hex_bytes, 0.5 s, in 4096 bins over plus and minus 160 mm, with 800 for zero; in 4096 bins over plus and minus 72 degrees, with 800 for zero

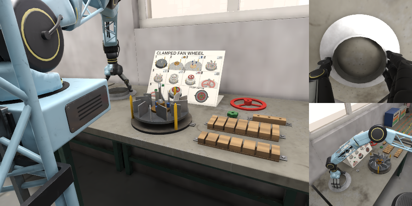R -271 367 1259, 1 100 1, -100 1 -3, 152, tips 0 -93 175, 30 77 178, 0 83 178, -30 77 179. Base. Camera 400, -2 35 94, 100 6 0

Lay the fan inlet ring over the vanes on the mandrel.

C3F6214F2800800800186800800800800800800800800800800800800800800800
